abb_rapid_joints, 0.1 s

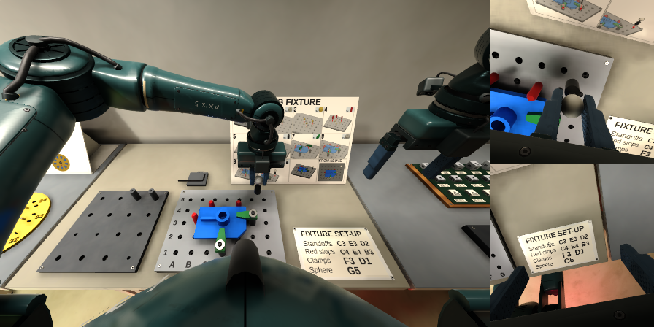R joints 111 74 -86 125 -71 107 -127, 332 -306 242, 0 0 -100, 0 -100 0, 110. L joints 106 7 -107 93 -74 75 -99, 411 -38 122, 0 0 -100, 0 -100 0, 23. Torso joints 395. Base. Head 0 44. Camera 111 0 477, 72 0 -69, 0 -100 0
T_ROB_R: MoveAbsJ [111.5,74.5,-86.3,124.6,-71.2,106.6,-127.0], vmax, fine, tool0;
T_ROB_R: g_MoveTo 110.0;
T_ROB_L: MoveAbsJ [106.4,6.8,-106.8,92.8,-73.7,75.2,-98.7], vmax, fine, tool0;
T_ROB_L: g_MoveTo 23.4;
Set_torso [395.5];
Set_base [0.0,0.0,0.0];
Set_head [0.0,43.9];

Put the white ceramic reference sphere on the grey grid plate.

T_ROB_L: MoveAbsJ [103.4,2.8,-107.9,88.7,-75.7,73.5,-98.4], vmax, fine, tool0;
T_ROB_L: g_MoveTo 0.6;
Set_base [-0.2,0.1,0.0];
